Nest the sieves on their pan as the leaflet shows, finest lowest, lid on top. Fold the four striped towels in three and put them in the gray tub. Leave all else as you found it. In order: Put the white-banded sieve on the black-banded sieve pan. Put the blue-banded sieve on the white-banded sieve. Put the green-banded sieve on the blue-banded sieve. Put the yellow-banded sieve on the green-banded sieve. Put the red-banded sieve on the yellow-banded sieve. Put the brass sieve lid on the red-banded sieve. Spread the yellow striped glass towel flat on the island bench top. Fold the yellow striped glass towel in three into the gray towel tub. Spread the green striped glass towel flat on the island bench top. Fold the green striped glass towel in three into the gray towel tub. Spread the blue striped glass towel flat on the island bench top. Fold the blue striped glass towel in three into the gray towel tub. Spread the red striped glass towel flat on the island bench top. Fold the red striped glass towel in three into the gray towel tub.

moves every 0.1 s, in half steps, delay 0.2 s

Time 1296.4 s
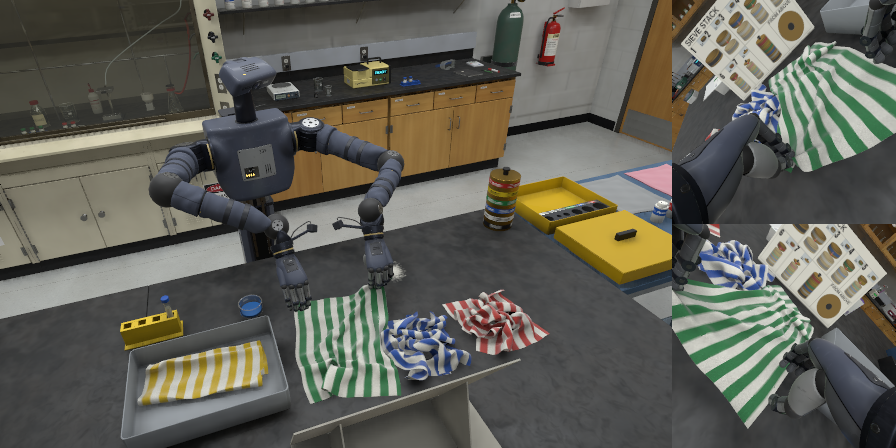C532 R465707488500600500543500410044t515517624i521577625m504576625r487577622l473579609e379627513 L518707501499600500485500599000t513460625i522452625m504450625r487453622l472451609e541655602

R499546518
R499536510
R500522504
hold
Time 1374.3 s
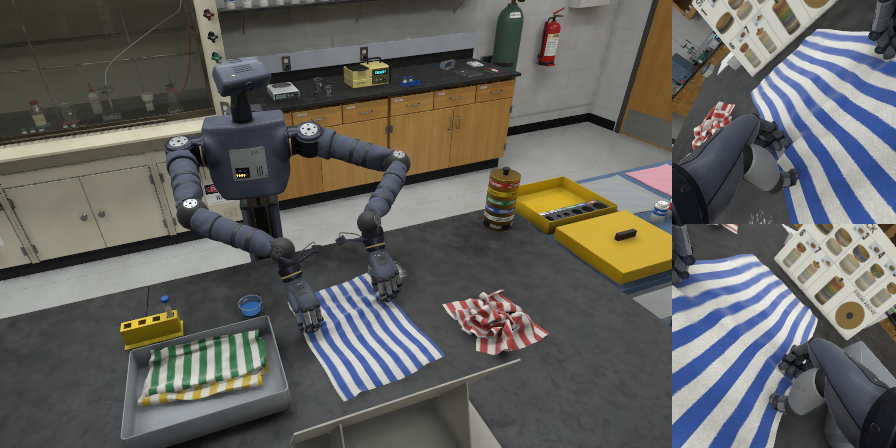C532 R472719477500600499555499416036t515519624i521571625m504570625r488570621l472572609e385657530 L523719504500600499465501594035t515480624i521430626m504429625r487431622l472428609e546655600

Rt501506500i500496500m500495500r500495500l501495500 Lt501495500i500506500m500505500r500506500l500505500
Rt500506500i500496500m500495500r500495500l501495500 Lt500495500i500506500m500505500r500506500l501505500
Rt500506500i500496500m500495500r500495500l500495500 Lt500494500i500506500m500505500r500506500l501505500
Rt500506500i500496500m500495500r500495500l500495500 Lt500494500i500506500m500505500r500506500l500505500
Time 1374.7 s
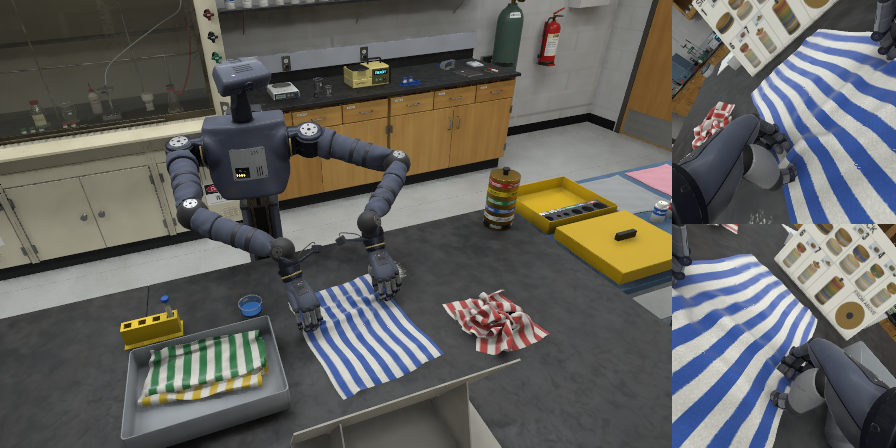C532 R472719477500600499555499416026t515524625i521566625m504564625r488564621l472566609e385657530 L523719504500600499465501594024t515475625i521437626m504436625r487438622l472434609e546655600

Rt500506500i500496501m500495500r500495500l500495500 Lt500494500i500506500m500505500r500506500l500505500
Rt500506500i500496501m500494500r500495500l500495500 Lt500494500i500507500m500505500r500506500l500505500
Rt500506500i500495500m500494500r500495500l500495500 Lt500494500i500507499m500505500r500506499l500505500
Rt500507499i500493499m500494499r500495500l500495500 Lt500493499i500508498m500505500r500506499l500505500
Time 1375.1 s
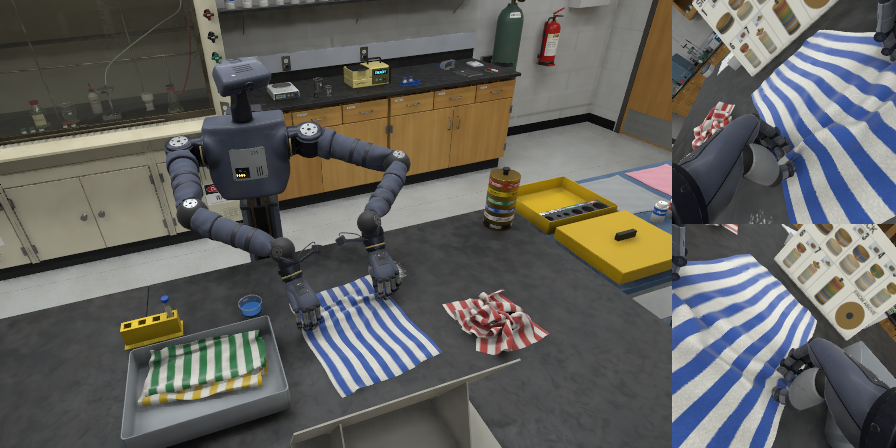C532 R472719477500600499555499416015t515530625i521561625m504558626r488558622l472559609e385657530 L523719504500600499465501594012t515469625i521443626m504442625r487446622l472440609e546655600

Rt500507499i500493499m500493499r500495500l500495500 Lt500492499i500507498m500506500l500505500
Rt500507499i500493499m500493499r500495500l500495500 Lt500497499m500506499l500505500
Rt501502499i500493499m500493499r500495500l500496500 Lm500506500l500505500
Ri500493499 Lt500492498i499504499m500502499
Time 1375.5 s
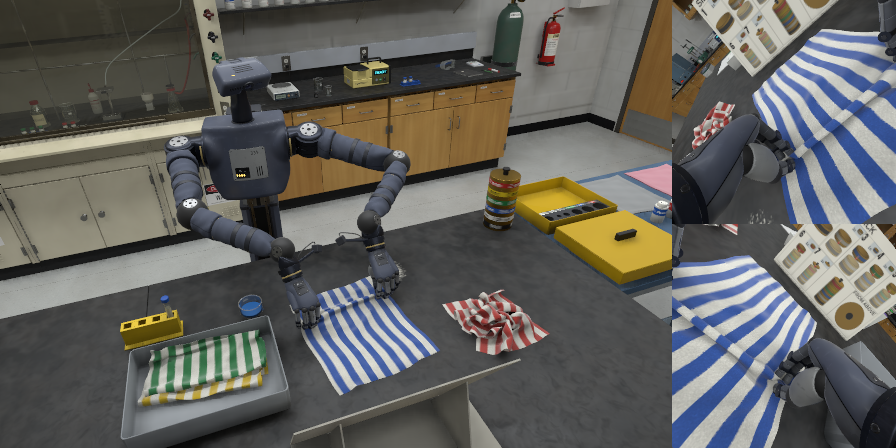C532 R472719477500600499555499416005t514535625i521556626m504553626r487552622l472553609e385657530 L523719504500600499465501594002t515465625i522449626m504447626r487453621l472447609e546655600

Ri500493499m500498499 Lt501483495i498507497m501503498
Rt501507498i499497498m500497498 Lt502475491i498511495m501504497
Rt502516495i499494497m501496497 Lt503474490i498512495m501506497
Rt503523492i498490495m501493496
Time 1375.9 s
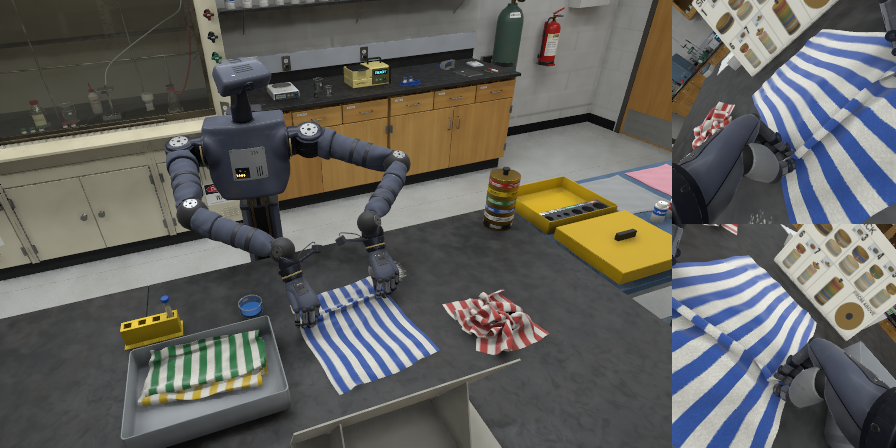C532 R472719477500600499555499416001t514534624i522551626m504549626r487547622l472549609e385657530 L523719504500600499465501594000t515465625i521451625m504450625r487453621l472451609e546655600

Rt503524491 Lt503474490
Ri499488495
hold
hold
hold
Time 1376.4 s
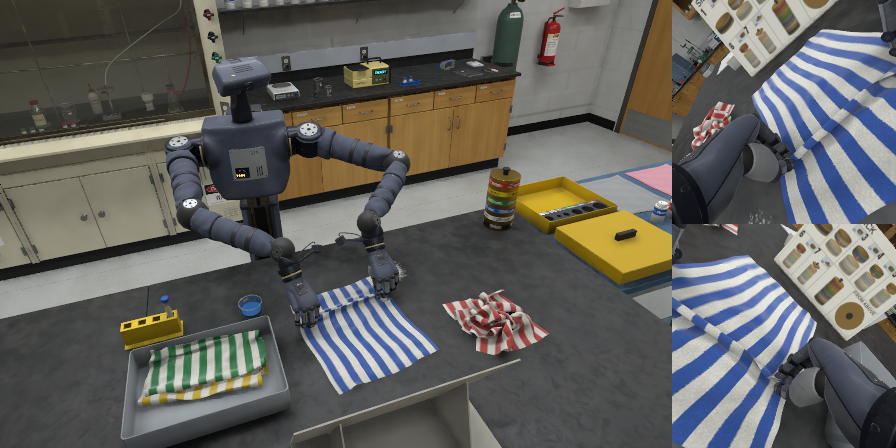C532 R472719477500600499555499416000t514536624i521552625m504550626r487547622l472549609e385657530 L523719504500600499465501594000t514464625i518451625m504450625r487453621l472452609e546655600

hold
R498500498 L502500498
R498492498 L504492498
R498476496502502500500 L502474496
R498458496 L502458496
R498442496 L502444496
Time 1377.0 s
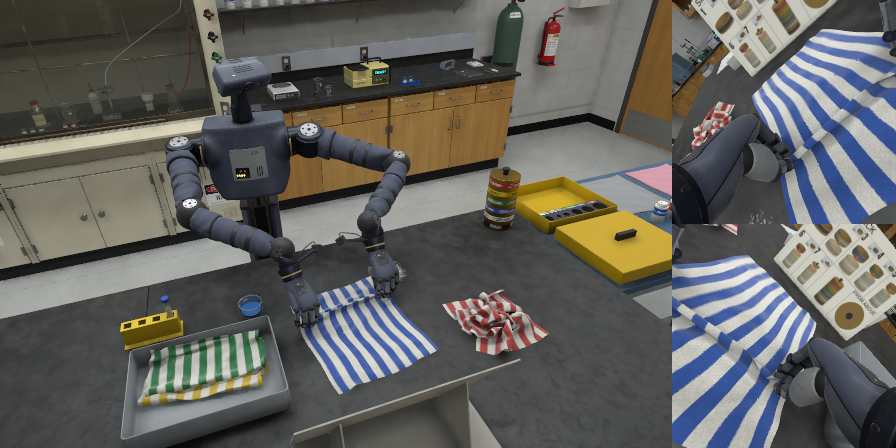C532 R472718477500600499555499416000t515537624i522552626m504550626r487547622l472549609e385656530 L523718503500600500465500594000t514464625i518451625m504450625r487453621l472452609e546655600

R498434496498502500500 L500432494
R496430494 L501428492498502498500
R496428494498502500500 L501428492
R494428494496502498500 L499428492496502500500
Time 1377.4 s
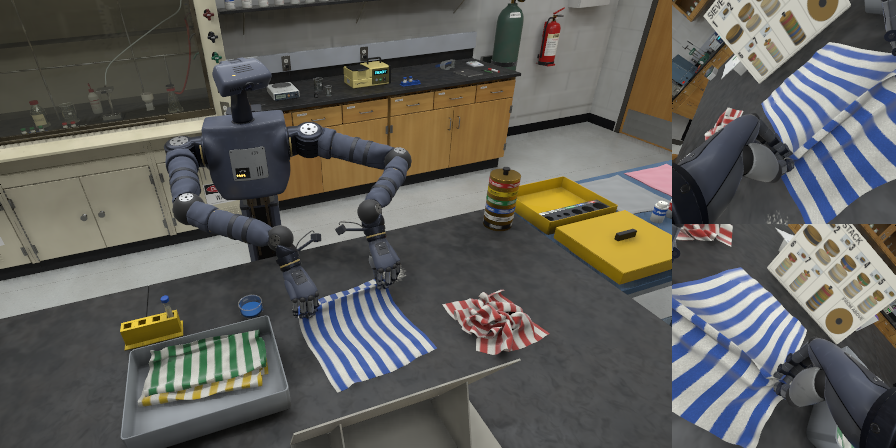C532 R472706476500600499554499416000t515537624i522552626m504550626r487547622l472549609e384650528 L523706502500600499465501594000t514464625i518451625m504450625r487453621l472452609e547652600

R494428496496502498500 L499428492496502500500
R494426496496502498500 L499428490496502498500
R494426496496502498500 L499428490494504498500
R494428494494502498500 L499428490494504498500e500476494
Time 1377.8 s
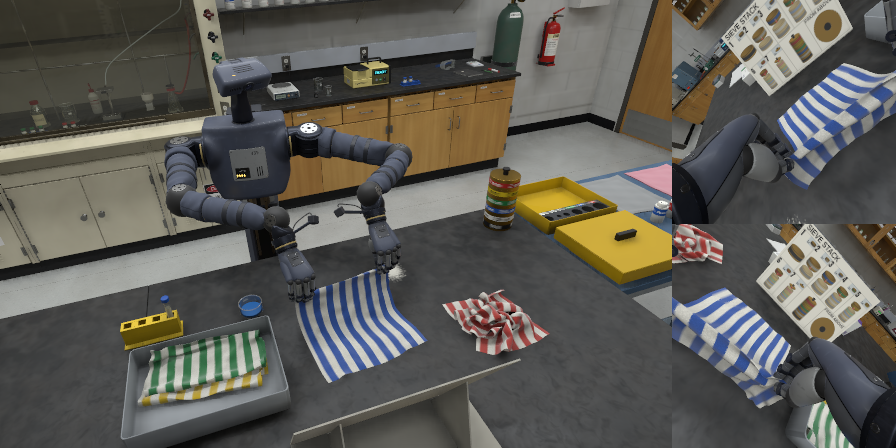C532 R471690475502600497552496415000t515537624i523552626m504550626r487547622l472549609e382642526 L523690500501600497466503594000t514464625i518451625m504450625r487453621l472452609e547648600

R494428496494502498500 L499428492494502498500e499472490
R494428496496502498500 L497426492494502498500
R494428496496502498500 L497428492496504498500
R494428496494502498500 L497428490496504498500
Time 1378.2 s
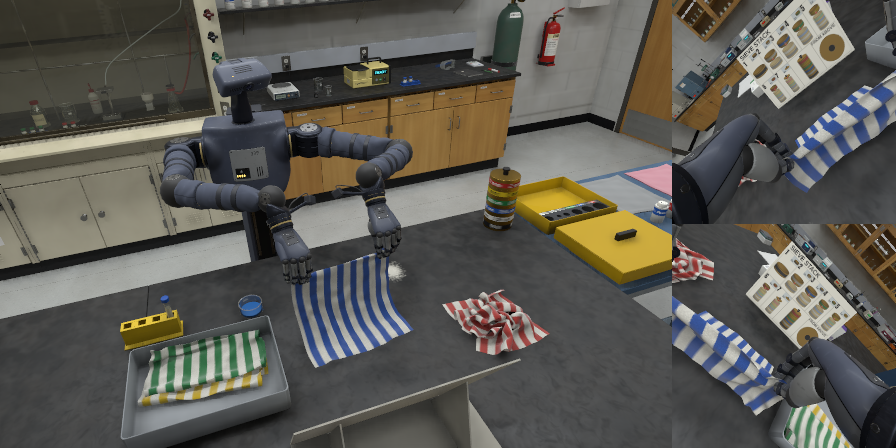C532 R470676474503600493551492414000t515537624i523552626m504550626r487547622l472549609e380634526 L523676498502600493468508595000t514464625i518451625m504450625r487453621l472452609e547643598

R494428494494502496500 L499428490494502498500
R492428493496502496500 L497428490494502500500
R490428493496504498500 L493428489494504500500
R483432491496504498500 L485430487494504498500
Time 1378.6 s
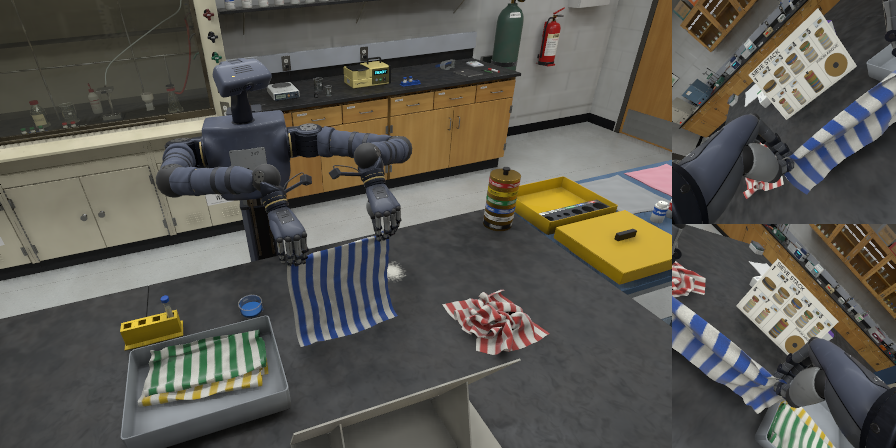C532 R469658472506599489549487414000t515537624i523552626m504551626r487547622l472549609e379626527 L522658495504599488471512595000t514464625i518450625m504450625r487453621l472452609e546639594

R473438488496504498500 L477436482496504498500
R457448481496504498500e472484496 L462448475496504498500
R446462476496504500500 L448462470496506498500
R436476471498506500500 L438474469498506500500
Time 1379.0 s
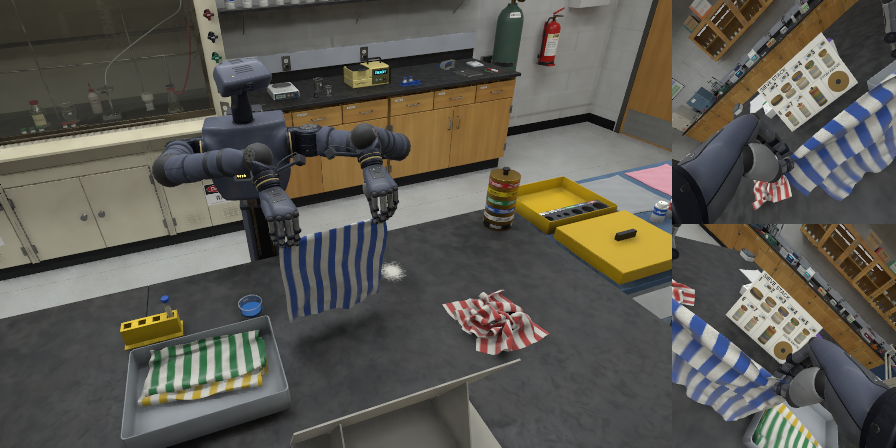C532 R466643470508599486546484413000t515537624i523552626m504551626r487547622l472549609e377618528 L519643492504599484474516595000t514464625i518450625m504450625r487453621l472452609e543634589

R434482473498506500500 L436484469498506500500e471484456
R434486473500506500500 L436486469498506500500e471482460
R434488473500504500500 L436488469498506500500
R432490473500504500500 L436490469498506500500
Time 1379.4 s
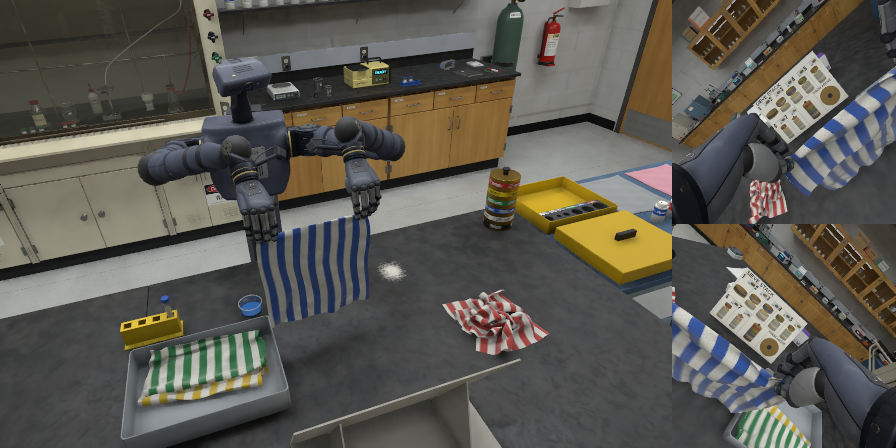C532 R453637465508598484543482411000t514537624i523552626m504551626r487547622l472549609e368617526 L506637485504598482478518596000t514464625i518450625m505450625r487453621l472452609e537630579

R432490473500506500500 L434490469500506500500
R432490473500506500500 L434490469500506500500
R434490473498506500500 L436490469498506500500
R434490473498506500500 L436492471498506500500
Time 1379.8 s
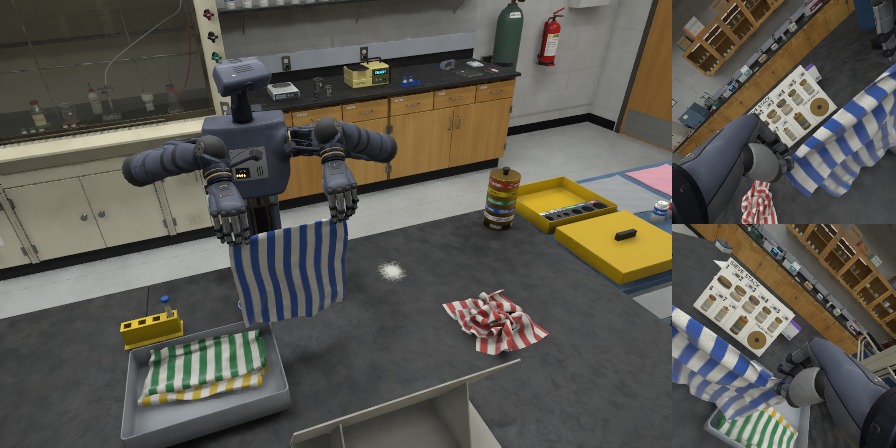C532 R438634459507598483539482410000t514537624i523552626m504551626r487547622l472549609e357617526 L492634479503598482482518597000t514464625i518450625m505450625r487453621l472452609e529627570

R434492473500506500500 L434492471498506500500
R432494473500506500500 L434494469498506500500e456486469
R432496473500506500500 L434496469498506500500e454482471
R432498473500506500500 L434498471500508500500
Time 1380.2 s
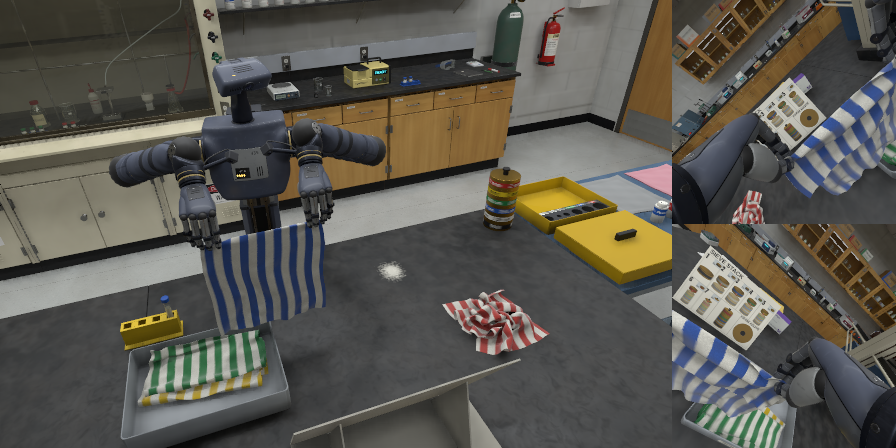C532 R423632453507598482535481408000t514537624i523552626m504551626r487547622l472549609e348617526 L477632472502598481487519597000t514464625i518450625m505450625r487453621l472452609e519625561

R432500473500506500500 L434498471500508500500
R432502475500506500500 L434500471498506500500
R432502475500508500500 L434502471498506500500
R432500473500508500500 L434502471500508500500
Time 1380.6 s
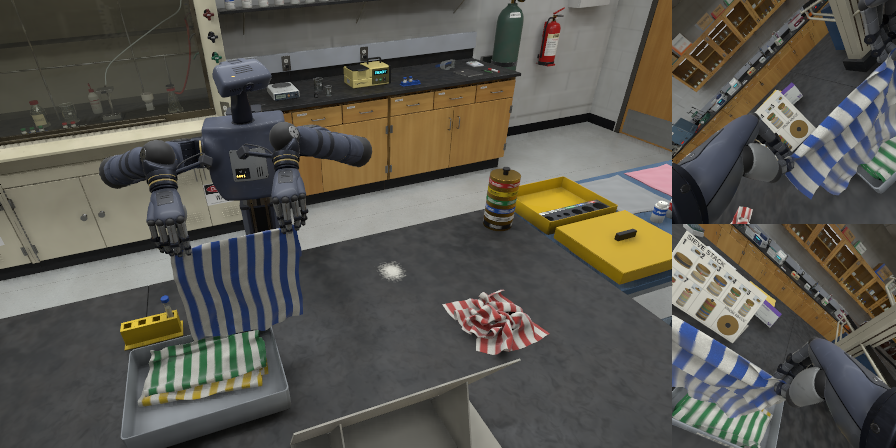C532 R410632447506598482531481407000t514537624i523552626m504551626r487547622l472549609e341618527 L464632466501598481492519598000t514464625i518450625m505450625r487453621l472452609e508622554

R432500473500506500500 L436500473500508500500
R434502475500506500500 L436502473498506500500
R438502475500506502500 L440502473498506500500
R445500478498506502500 L448502476500506500500
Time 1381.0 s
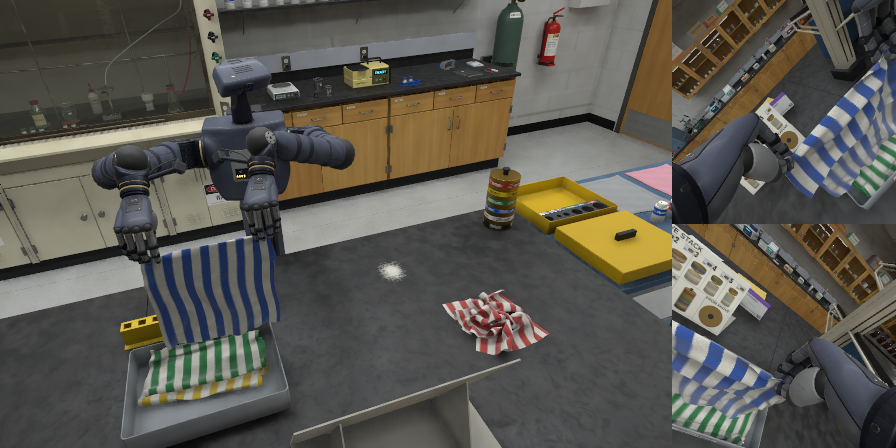C532 R395632441505598482526481405000t514537624i523552626m504551626r487547622l472549609e334619529 L449632459501598481497519598000t514464625i518450625m505450625r487453621l472452609e495621549

R457500483498504500500 L459500481500504500500
R471500490500504500500 L473500488498504500500
R484500495 L486500495
R494498498 L498500498
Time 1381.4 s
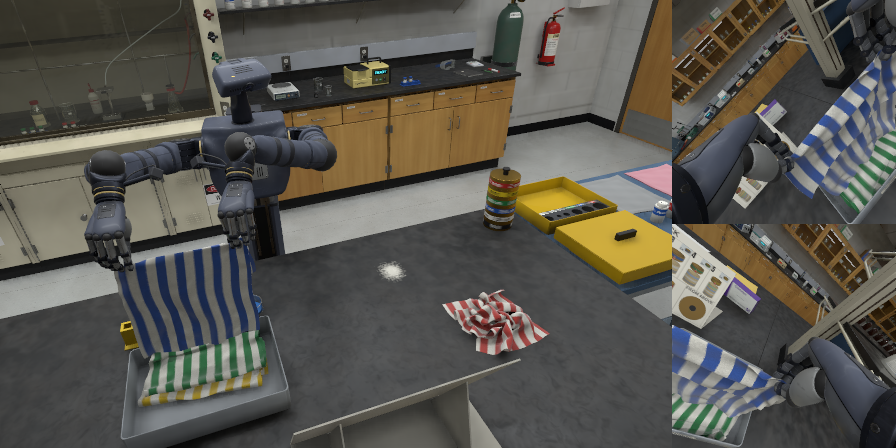C532 R380633436504598481522481404000t514537624i523552626m504551626r487547622l472549609e331620530 L435633453500598481501519598000t514464625i518450625m505450625r487453621l472452609e483620546

hold
hold
hold
hold
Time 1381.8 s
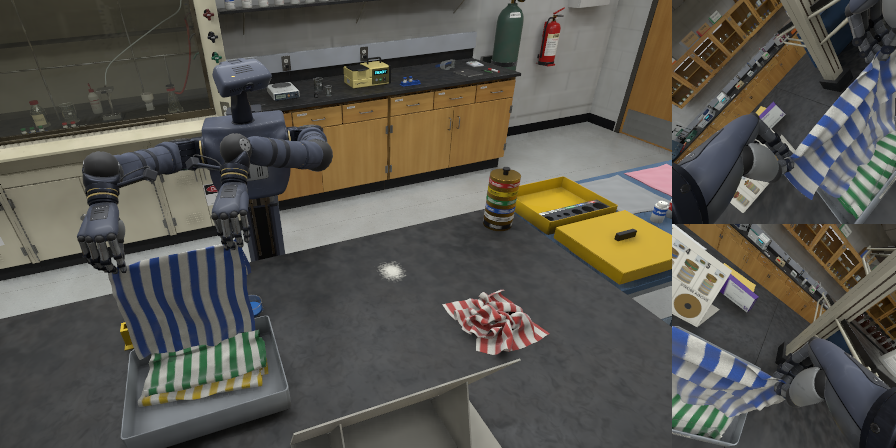C532 R378633435504598481521481404000t514537624i523552626m504551626r487547622l472549609e331620530 L433633452500598480502520598000t514464625i518450625m505450625r487453621l472452609e480620545

hold
hold
hold
hold
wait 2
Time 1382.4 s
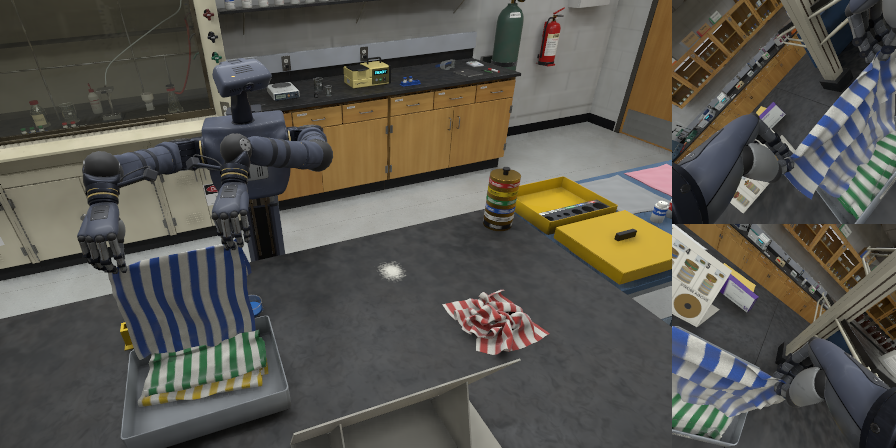C532 R378633435504598481521481404000t514537624i523552626m504551626r487547622l472549609e331620530 L433633452500598480502520598000t514464625i518450625m505450625r487453621l472452609e481620545

R500506504 L500504504e506496500
R498514506 L498512506
R495528510 L495522512
R495540512 L495532514500502500500
R497546510498500500500 L495536512
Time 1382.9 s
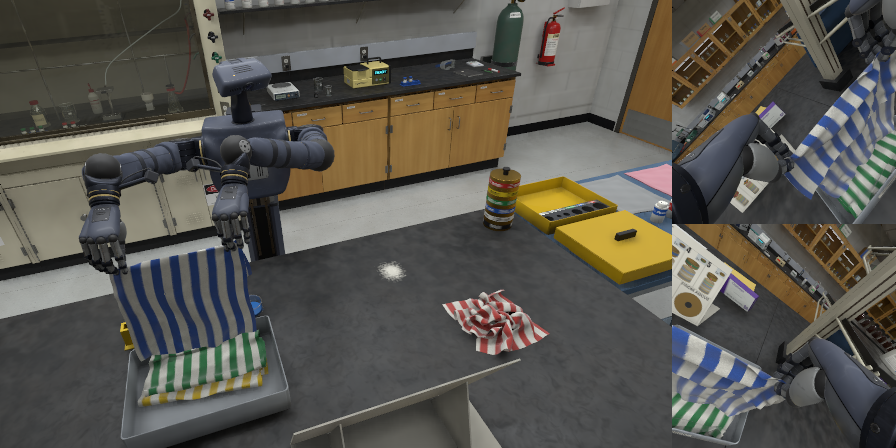C532 R378635436504598481521481404000t514537624i523552626m504551626r487547622l472549609e329621530 L433635453500598480502520598000t514464625i518450625m505450625r487453621l472452609e482620546

R498546506 L497540510
R502546498496498498500 L502542498496500502500
R507542484492498497500 L505540486492500501500
R508536475490500497500 L510536475490502501500
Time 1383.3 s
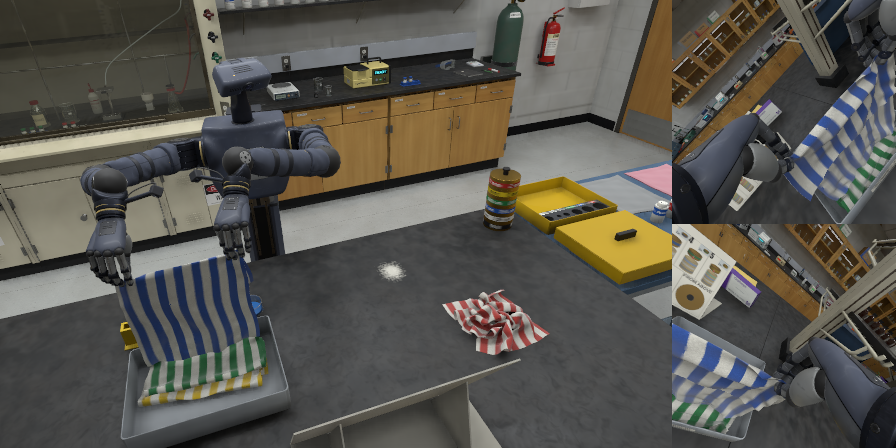C532 R378645438504598480521479404000t514537624i523552626m504551626r487547622l472549609e324626531 L432643455499598479503521598000t514464625i518450625m505450625r487453621l472452609e486625545

R510530467488500497500 L512532467490500501500
R513528463488500497500 L515528465488500499500
R513528463488500497500 L513528465486500499500e500516498
R513526465486500497500 L515526463486500501500
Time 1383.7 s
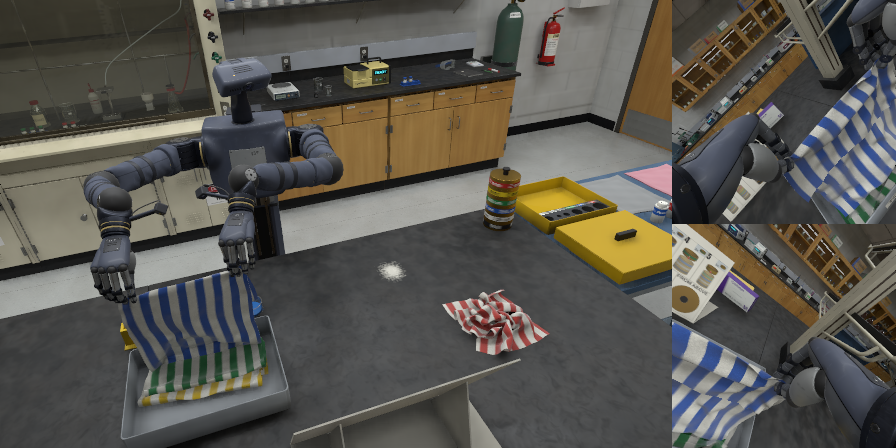C532 R379652432506596473521472406000t514537624i523552626m504551626r487547622l472549609e324631531 L434650450499596473503527596000t514464625i518450625m505450625r487453621l472452609e488631545

R512528467486500497500 L513528465488500501500
R510532469488502497500 L510534471488500501500
R508538473488502497500 L510538475488500501500
R510540475488500497500 L510540475488500501500
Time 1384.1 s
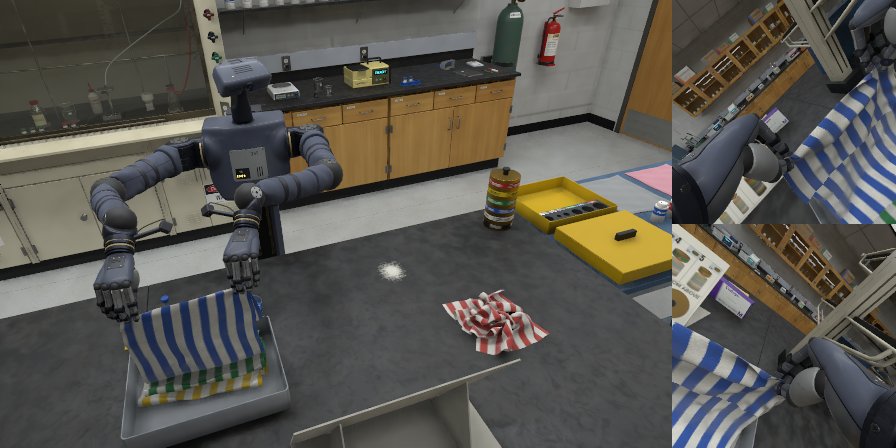C532 R382659423508593463520462410000t514537624i523552626m504551626r487547622l472549609e328636529 L437657441499593463503537593000t514464625i518450625m505450625r487453621l472452609e487636545

R508540477488500499500 L510540475488500499500
R508540477488500497500 L508540477488500499500
R508542477488500497500 L508540477488500501500
R508542475488500497500 L510540477488500501500
